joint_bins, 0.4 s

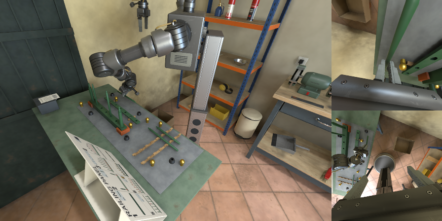R joints 156 17 -125 129 -41 42 -159, 361 -139 506, 0 0 -100, 0 -100 0, 110. L joints 70 18 -121 106 -23 -50 -57, 470 43 56, 46 -32 -83, 50 86 -5, 11. Torso joints 905. Base. Camera -37 1026 710, 14 -79 -60, -98 -21 6

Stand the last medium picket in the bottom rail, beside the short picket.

128 129 128 128 128 128 127 255 140 172 152 147 122 178 190 0 128 128 128 128
